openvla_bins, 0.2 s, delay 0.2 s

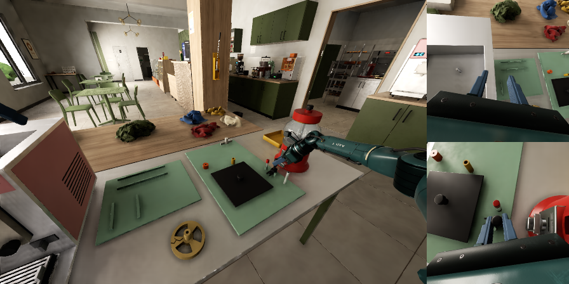R 320 101 722, -44 52 73, 64 -39 67, 20. L -471 -50 321, -13 35 93, 98 -10 18, 43. Base. Camera 530, 0 -86 -50

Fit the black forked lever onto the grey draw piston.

127 115 120 128 129 128 0 128 128 128 128 128 128 100 128 128 128
